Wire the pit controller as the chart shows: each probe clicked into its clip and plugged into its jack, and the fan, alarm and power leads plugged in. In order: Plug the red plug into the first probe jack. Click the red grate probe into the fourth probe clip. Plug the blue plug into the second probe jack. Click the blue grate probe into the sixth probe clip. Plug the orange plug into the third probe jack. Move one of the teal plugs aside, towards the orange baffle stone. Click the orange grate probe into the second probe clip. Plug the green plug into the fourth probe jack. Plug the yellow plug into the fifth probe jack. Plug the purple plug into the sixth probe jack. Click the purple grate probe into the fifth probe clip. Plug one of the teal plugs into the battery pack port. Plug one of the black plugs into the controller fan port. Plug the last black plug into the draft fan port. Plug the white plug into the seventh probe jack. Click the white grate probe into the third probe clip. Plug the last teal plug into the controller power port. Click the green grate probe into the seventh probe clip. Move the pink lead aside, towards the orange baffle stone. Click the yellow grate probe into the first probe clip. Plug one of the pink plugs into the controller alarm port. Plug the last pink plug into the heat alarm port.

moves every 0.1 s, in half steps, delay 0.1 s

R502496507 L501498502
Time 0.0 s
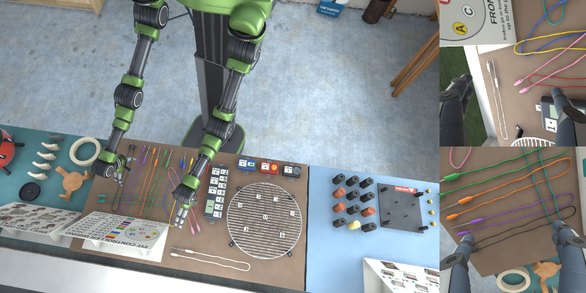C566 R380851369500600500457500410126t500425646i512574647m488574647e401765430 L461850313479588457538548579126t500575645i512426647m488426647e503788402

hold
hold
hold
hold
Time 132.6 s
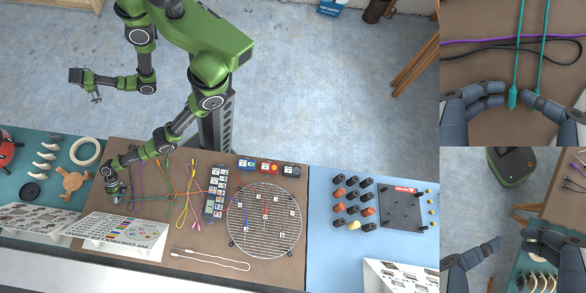C566 R328844479516597481524477406023t500480630i512520631m488519630e405811482 L364886346499600495499495400022t500520629i512481630m488481630e440793387

hold
hold
Lt500496501i500504501m500504501
hold
L506508500m500504501
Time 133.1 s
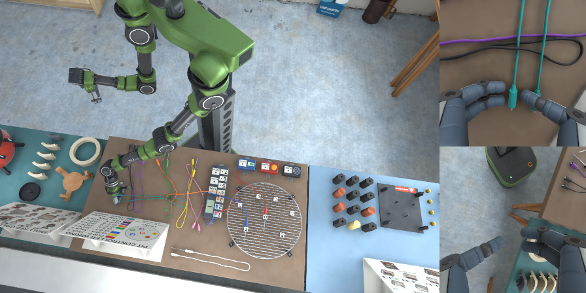C566 R328844479516597481524477406023t500480630i512520631m488519630e405811482 L364886346499600495499495400021t500520629i512482630m488482630e440793387

Lt500495500i500504500m500505500
Li500504500m500505500
Lt500496500i500504500
Lt500496501i500504501m500504501
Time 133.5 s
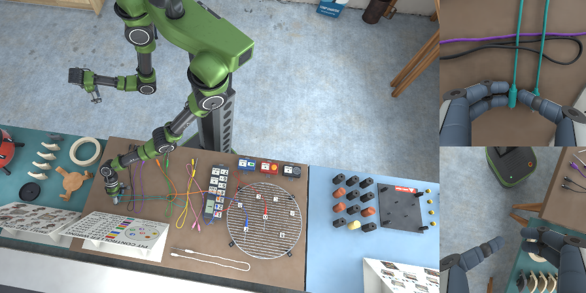C566 R328844479516597481524477406023t500480630i512520631m488519630e405811482 L364886346499600494499494400011t500515629i512487630m488487630e440793387

Lt500501501i500504501m500499501
Lt500501501i500499501m500500501
Lt500496497i500502498m500503498
Lt500490494i500505496m500507496
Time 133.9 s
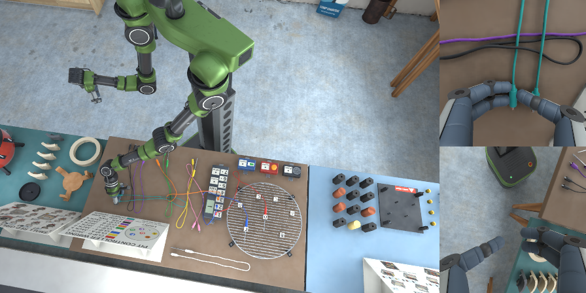C566 R328844479516597481524477406023t500480630i512520631m488519630e405811482 L364886346499600494499494400007t500514629i512490630m488489630e440793387

Lt500487492i500508496m500509495
Li500508496
hold
Lt500490494
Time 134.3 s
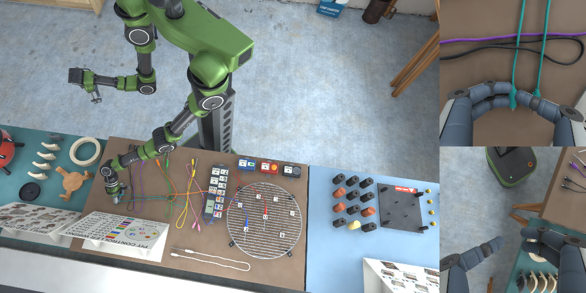C566 R328844479516597481524477406023t500480630i512520631m488519630e405811482 L364886346499600495499495400004t500511627i512490629m488490629e440793387

hold
hold
hold
hold
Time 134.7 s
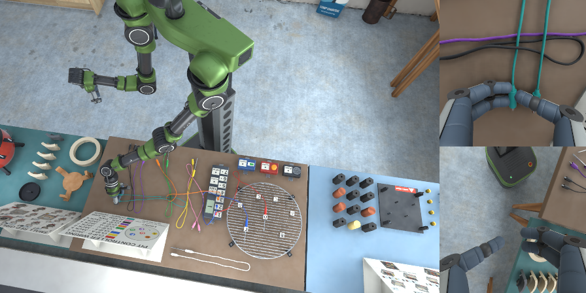C566 R328844479516597481524477406023t500480630i512520631m488519630e405811482 L364886346499600495499495400004t500511627i512490629m488490629e440793387

hold
hold
hold
hold
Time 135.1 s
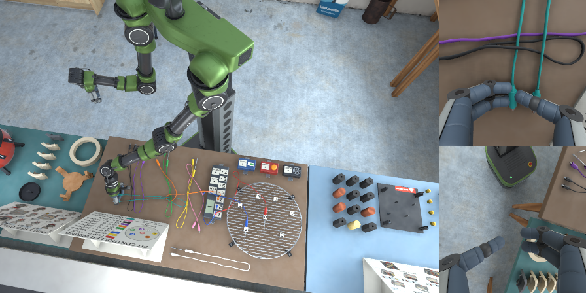C566 R328844479516597481524477406023t500480630i512520631m488519630e405811482 L364886346499600495499495400004t500511627i512490629m488490629e440793387

L506486501
L503466503500502500500
L490440514500508500500
L475422527500516502500
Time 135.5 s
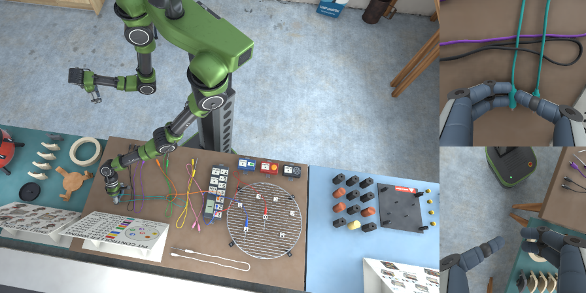C566 R327844478516597481524477406023t500480630i512520631m488519630e405811482 L364885346499600495498495400004t500511627i512490629m488489630e441794388

L459420545500528502500
L448426557500536500500
L440434565500540500500
L435438568500542498500
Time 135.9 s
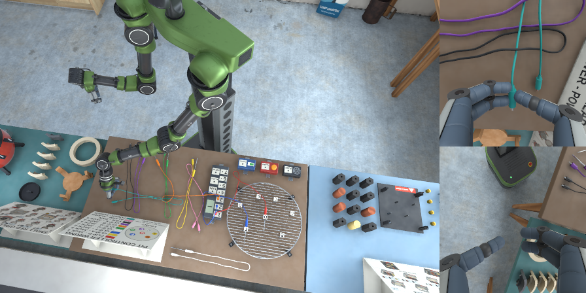C566 R328844479516597481524477406023t500480630i512520631m488519630e405811482 L359873352498600495486494401004t500510627i512490629m488489630e444797391

L435438570500544500500
L438438573500544500500
L449438578500542500500
L460438585500542500500
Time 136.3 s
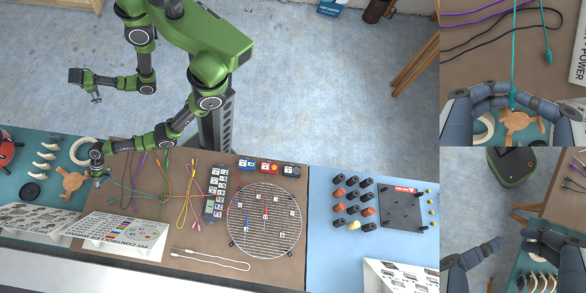C566 R327844478516597481524477406023t500480630i512520631m488519630e405811482 L348863363498600495463494407004t500510627i512490629m488489630e440795395

L477440591500538500500
L492442595500536500500
L504444598502534500500
L510446600502532500500
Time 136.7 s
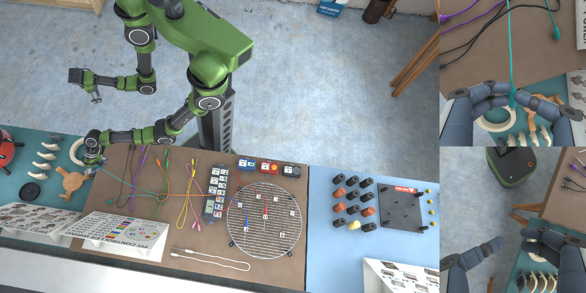C566 R328844479516597481524477406023t500480630i512520631m488519630e405811482 L342854377497600495443494418004t500510627i512490629m488489630e440795399

L511446600502532500500
L511446600500532500500
L511446600500532500500
L513446601500532500500
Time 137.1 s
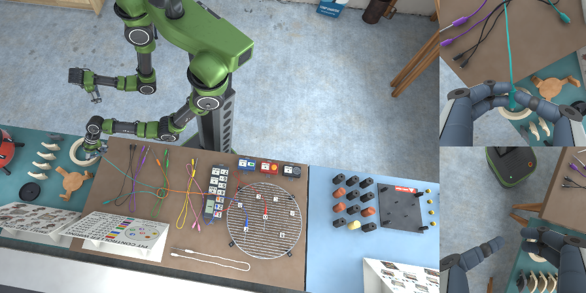C566 R328844479516597481524477406023t500480630i512520631m488519630e405811482 L343845393496600496429494429004t500510627i512490629m488489630e444797404

L512448598500530500500
L512450592502528500500
L510460575502524500500
L509470554502518499500
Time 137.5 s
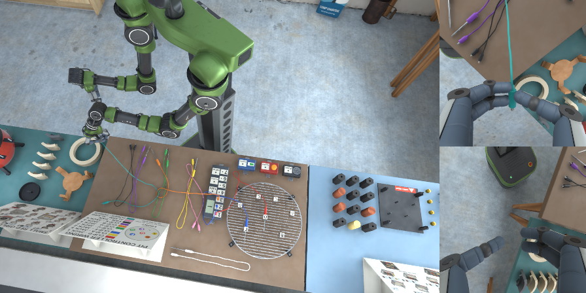C566 R328844479516597481524477406023t500480630i512520631m488519630e405811482 L344837409495600497418494443004t500510627i512490629m488489630e446798409

L507482531500510498500
hold
hold
hold
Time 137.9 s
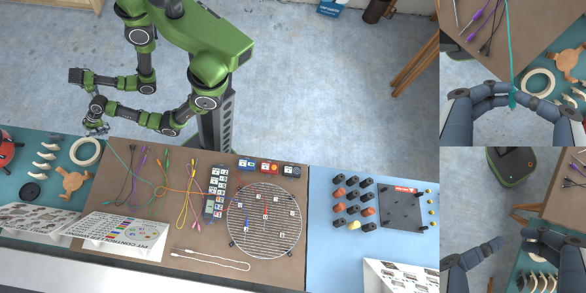C566 R328844479516597481524477406023t500480630i512520631m488519630e405811482 L345833416495600498414495449004t500510626i512490629m488489630e446798411

hold
hold
L505510489500498500500
L505526474502496499500
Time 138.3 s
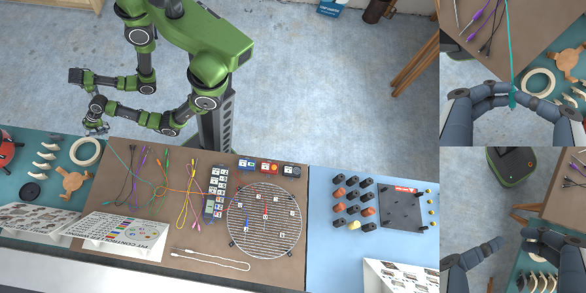C566 R327844478516597481524477406023t500480630i512520631m488519630e405811482 L345833416496600498414495449004t500510626i512490629m488489630e445798411

L508546454502492499500
L507562440503490497500
L510572430503488497500
L509576426503488497500
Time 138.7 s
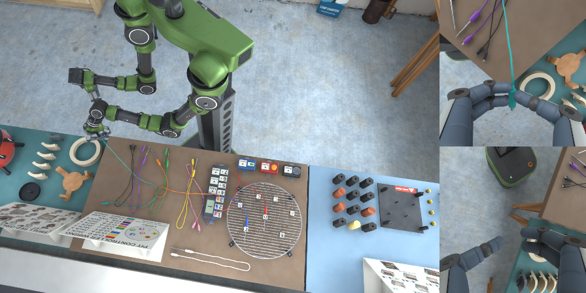C566 R328844479516597481524477406023t500480630i512520631m488519630e405811482 L345839410497600499416496446004t500510626i512490629m488489630e446799409

L509578426503486497500
L509578426503486495500
L509578424503486495500
L509576424503486495500
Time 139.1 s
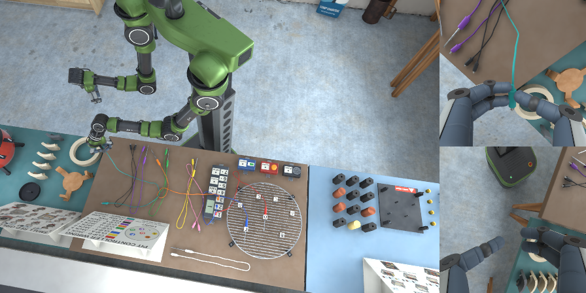C566 R328844478516597481524477406023t500480630i512520631m488519630e405811482 L346852398500600500420500440004t500510626i512490629m488489630e447799405

L509576424503488497500
L509576424503488497500
L509578424503486497500
L509578426503486497500
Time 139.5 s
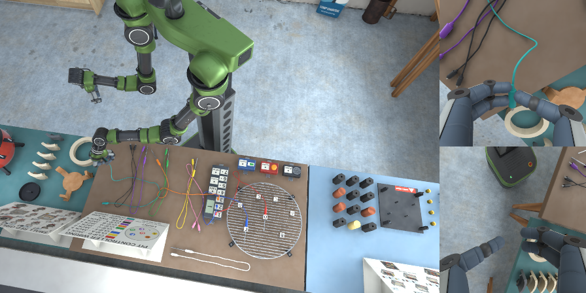C566 R327844479516597481524477406023t500480630i512520631m488519630e405811482 L347865386503600503425504434004t500510626i512490629m488489630e445798400

L508580436503488497500
L509580451502492499500
L506568469
L506552485
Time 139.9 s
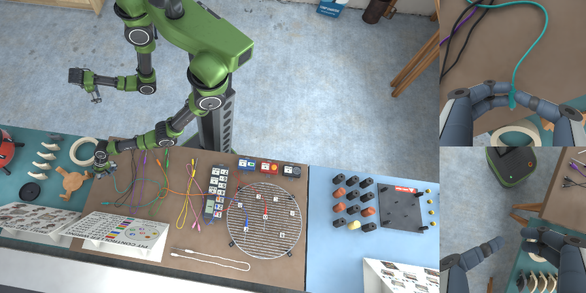C566 R328844478516597481524477406023t500480630i512520631m488519630e405811482 L348878375505600505429507429004t500510626i512490629m488489630e440795396

R504498501 L503528495
hold
hold
hold
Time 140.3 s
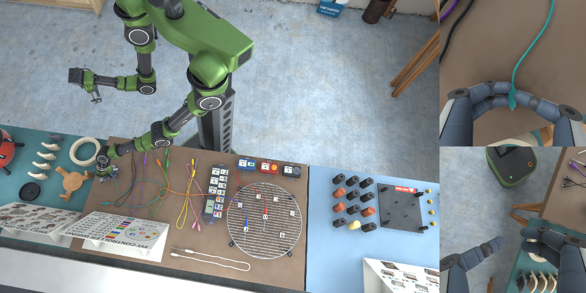C566 R328844479516597481524477406023t500480630i512520631m488519630e405811482 L348885374504600505430507429004t500510626i512490629m488489630e437792394

hold
Lt500491495m500510495
Lt500495497i500504497m500506496
Lt500503501i500497500m500498499
Lt500509503i500492501m500492500
Lt500510503i500491501m500492500
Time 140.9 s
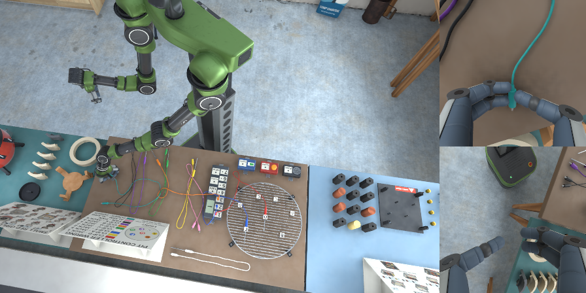C566 R328844479516597481524477406023t500480630i512520631m488519630e405811482 L348885374504600505430507429005t500511627i512489629m488488630e437792394

Lt500509502m500493501
Lt500504501m500497501
Lt500501500i500499500
hold
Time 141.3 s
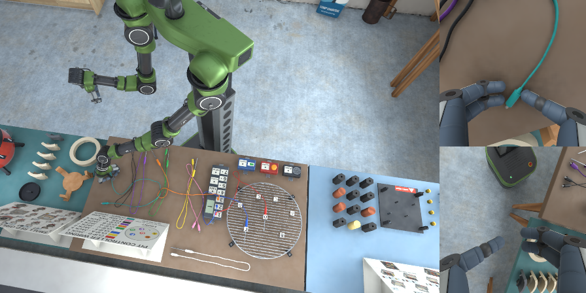C566 R328844479516597481524477406023t500480630i512520631m488519630e405811482 L348885374504600505430507429022t500521629i512481630m488481630e437792394

hold
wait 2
L504472499
L510448501
L543438511500502500500
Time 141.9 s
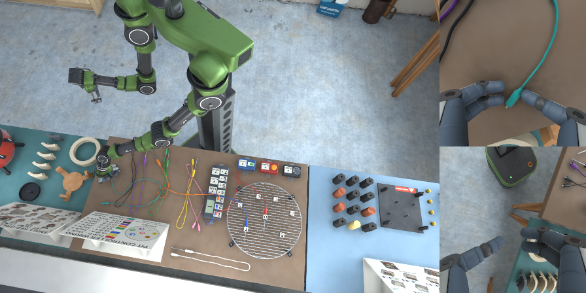C566 R328844479516597481524477406023t500480630i512520631m488519630e405811482 L348885374504600505430507429023t500521629i512480631m488480631e437792395

L585446524500506502500
L627464537500510502500
L652480543502514500500
L664490546502516499500
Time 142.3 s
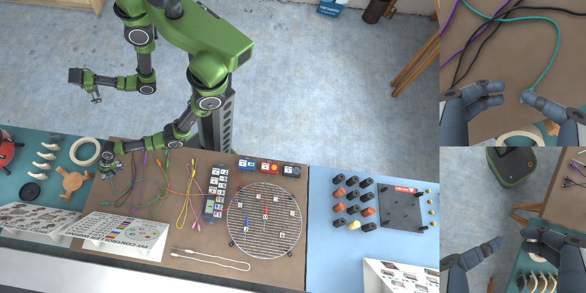C566 R327844479516597481524477406023t500480630i512520631m488519630e405811482 L358875376503600504428505431023t500521629i512480631m488481631e454803397

L668496545505516495500
L668498545506516493500
L666498545507518489500
L662498544507518487500
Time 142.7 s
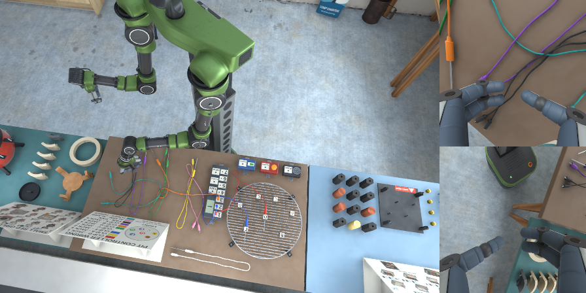C566 R328844479516597481524477406023t500480630i512520631m488519630e405811482 L381874383504600506423507436023t500521629i512480631m488481631e481811401

L652496543507518487500
L625498534505514489500
L592498526504510491500
L554498514
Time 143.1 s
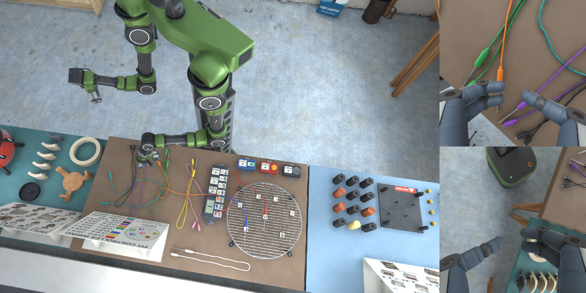C566 R328844479516597481524477406023t500480630i512520631m488519630e405811482 L408874391511599508418514445023t500521629i512480631m488481631e503812403

L527500507
L510498502500502498500
hold
hold
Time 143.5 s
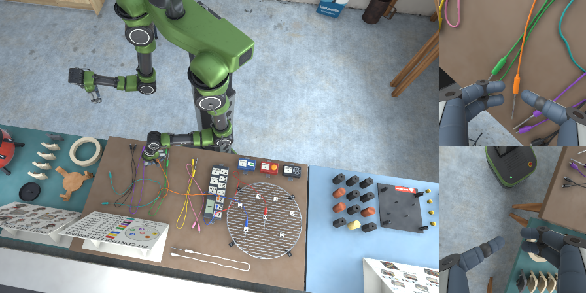C566 R328844478516597481524477406023t500480630i512520631m488519630e405811482 L415874393514599509417517447023t500521629i512480631m488481631e508811404

hold
hold
L502508500
L500516498
L499526498
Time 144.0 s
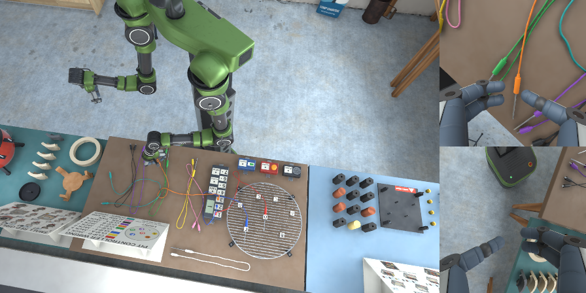C566 R328844479516597481524477406023t500480630i512520631m488519630e405811482 L415874393514599509417517448023t500521629i512480631m488481631e508811404

L497534495
L499540498
L499542498
L500538498
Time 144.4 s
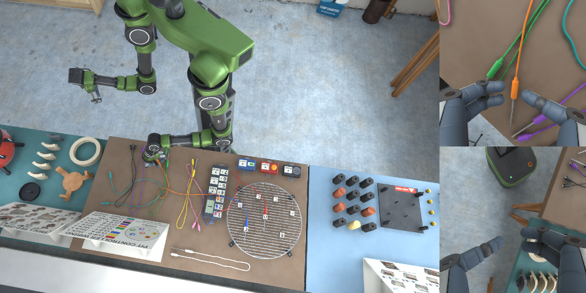C566 R328844479516597481524477406023t500480630i512520631m488519630e405811482 L414879393515598509417517448023t500521629i512480631m488481631e507811404

L502534499
L502528500
L504526501
hold
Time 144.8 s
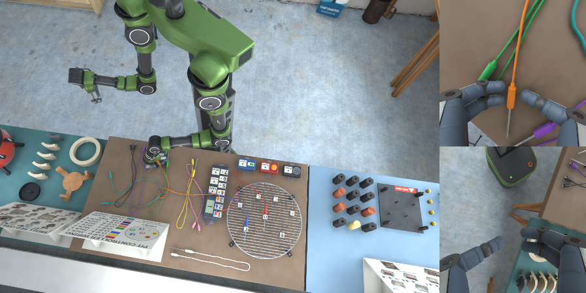C566 R328844479516597481524477406023t500480630i512520631m488519630e405811482 L414885392515599509417517448023t500520629i512480630m488481631e506811404

hold
Lt500503504
L509512504
Lt500504505
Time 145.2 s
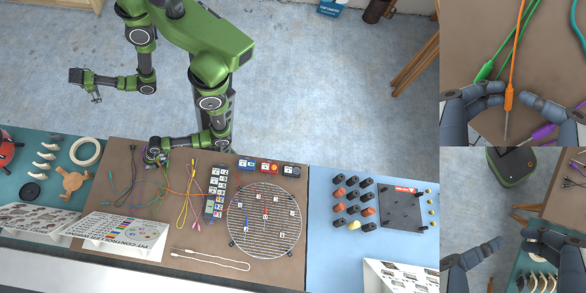C566 R328844479516597481524477406023t500480630i512520631m488519630e405811482 L414886392513599509416516447020t500518626i512480631m488481631e505811404

Lt500505505
L511514505t500499504i500505500m500505500
L511518505t500498503
L511520505i500505500m500505500
Lt500498503i500505500m500505500
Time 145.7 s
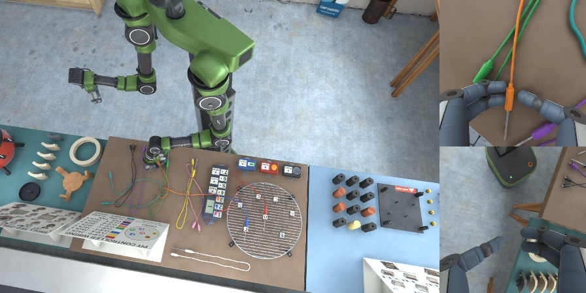C566 R328844479516597481524477406023t500480630i512520631m488519630e405811482 L413886392513599509416516447014t500515627i512483631m488483631e505811403

Lt500499503i500505500m500505500
Lt500502504i500505500m500500499
Lt500503503i500501499m500502499
Lt500498500i500504497m500506497
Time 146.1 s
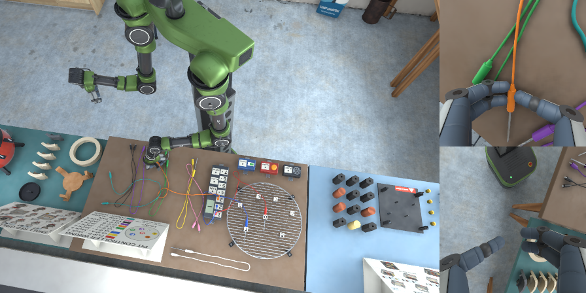C566 R328844479516597481524477406023t500480630i512520631m488519630e405811482 L413886392513599509416516448007t500511626i512488631m488486631e505811404

Lt500493497i500508495m500510495
Lt500492496i500509495m500510495
Lt500493497
hold
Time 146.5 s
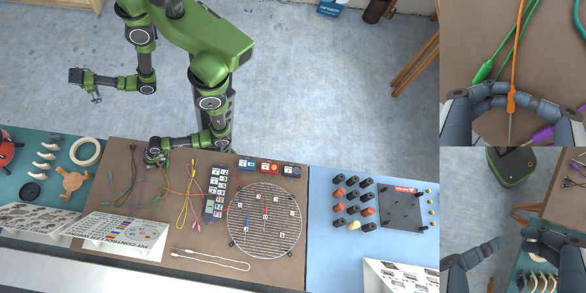C566 R328844479516597481524477406023t500480630i512520631m488519630e405811482 L414886392514599509416516448004t500509624i512489629m488487629e505811404

hold
L508484502
L511456497500496498500
L538430475502482490500
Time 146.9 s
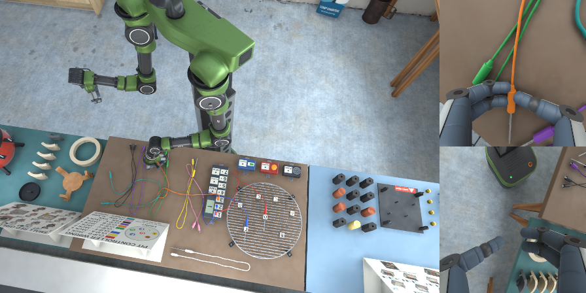C566 R328844479516597481524477406023t500480630i512520631m488519630e405811482 L414886392514599509417517448004t500510624i512489629m488488629e505811404

L571418450503464480500
L604422425504450470500
L622430412503440466500
L630434405500434467500
